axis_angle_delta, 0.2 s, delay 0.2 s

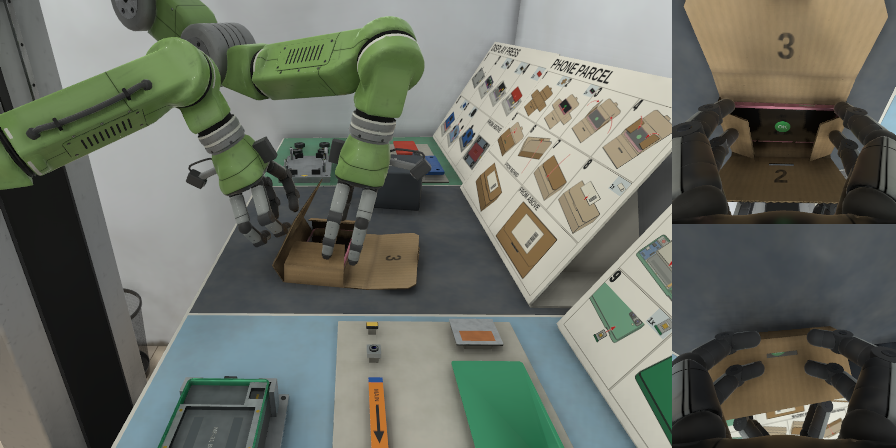R 351 10 868, 42 17 -89, -7 98 16, 43, tips 18 -29 130, 18 30 131, -18 29 131, -18 -29 131. L 452 8 863, -21 0 -98, 1 -100 0, 105, tips 19 61 147, 18 -60 147, -18 -61 146, -18 62 147. Base. Camera 549 -586 1160, -17 89 -42, 98 18 -2

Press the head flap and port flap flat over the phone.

right position: 0.0 0.0 0.0; rotation: 0.45 0.84 0.29 0.1; thumb: 0.0 0.0 0.0; index: 0.0 -0.1 0.0; middle: 0.0 0.1 0.0; ring: 0.0 0.0 -0.1
left position: -0.1 0.0 -1.4; rotation: -0.41 -0.86 -0.32 0.1; gripper: 10.5; thumb: 0.0 0.0 0.0; index: 0.0 0.0 0.0; middle: 0.0 0.1 0.0; ring: 0.0 -0.1 0.0
base: 0.0 0.0 0.0
